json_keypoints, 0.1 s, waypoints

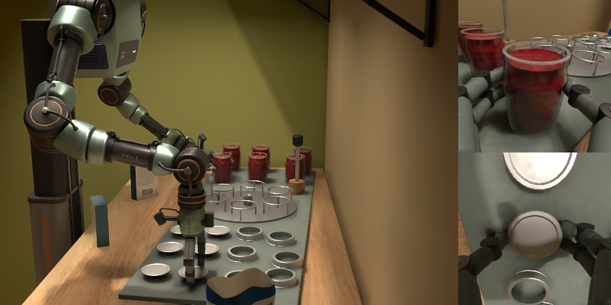R 366 -487 35, 0 0 -100, 1 100 0, 59, tips 0 -39 145, 12 37 146, -12 37 146. L 360 288 67, 71 -69 -12, -70 -71 0, 64, tips 0 41 146, 12 -40 147, -12 -40 147. Base. Camera 541 -1708 587, -8 97 -23, 100 8 -1
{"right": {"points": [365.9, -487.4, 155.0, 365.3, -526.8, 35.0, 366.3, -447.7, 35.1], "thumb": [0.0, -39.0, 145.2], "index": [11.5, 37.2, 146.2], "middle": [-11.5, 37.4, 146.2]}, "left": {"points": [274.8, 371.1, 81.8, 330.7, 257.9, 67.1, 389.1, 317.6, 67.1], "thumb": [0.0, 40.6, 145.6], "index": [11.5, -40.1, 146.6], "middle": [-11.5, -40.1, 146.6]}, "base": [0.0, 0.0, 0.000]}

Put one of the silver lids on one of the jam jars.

{"right": {"points": [366.0, -487.4, 157.1, 365.4, -519.5, 37.0, 366.4, -454.9, 37.1], "thumb": [0.0, -36.2, 145.6], "index": [11.5, 35.5, 146.7], "middle": [-11.5, 35.5, 146.7]}, "left": {"points": [274.9, 371.1, 83.7, 336.6, 263.9, 69.1, 383.4, 311.7, 69.1], "thumb": [0.0, 2.5, 133.2], "index": [11.5, -8.8, 139.4], "middle": [-11.5, -8.8, 139.4]}, "base": [-0.4, 0.5, 0.000]}
